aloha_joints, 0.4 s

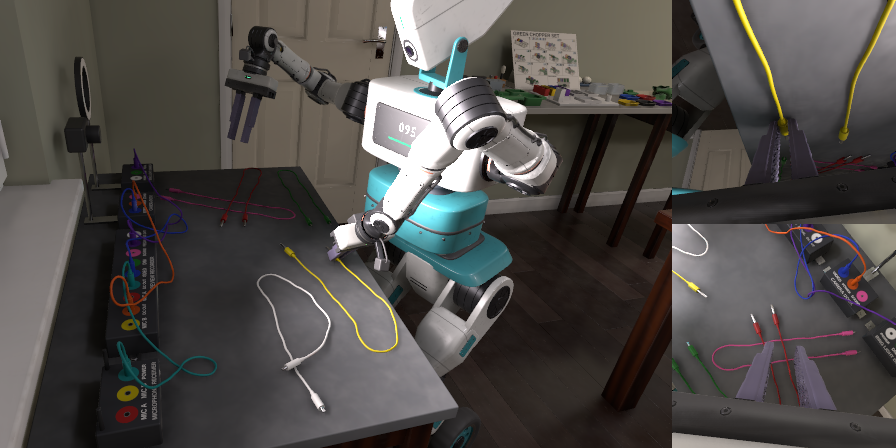R joints 113 115 -79 127 -74 97 -9, 295 -441 922, 38 17 -91, 42 -91 1, 30. L joints 120 5 -144 130 -51 -11 145, 248 -71 737, -13 -66 -74, 98 -19 0, 13. Torso joints 214. Base. Camera 961 666 1370, -61 -64 -47, -75 65 9
[2.098, 0.088, -2.507, 2.275, -0.884, -0.196, 2.524, 0.10, 1.977, 2.004, -1.384, 2.219, -1.290, 1.686, -0.157, 0.23, 0.214, 0.000, 0.000, 0.000]

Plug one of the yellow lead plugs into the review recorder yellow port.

[2.138, 0.180, -2.418, 2.284, -0.881, -0.047, 2.538, 0.00, 1.977, 2.003, -1.384, 2.218, -1.289, 1.686, -0.156, 0.23, 0.214, 0.000, 0.000, 0.000]
